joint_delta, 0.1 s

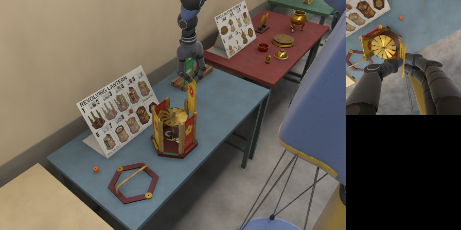R joints 115 14 -118 116 -65 17 -51, 614 10 365, -6 -8 -99, -51 -85 10, 0, tips 0 -10 176, 15 10 178, -15 10 177. Torso joints 836. Base. Camera -2 899 1078, 48 -59 -65, -78 -63 0

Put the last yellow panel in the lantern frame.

R481488489504505466510500t500509496i500494498m500493497 T501 B500500500
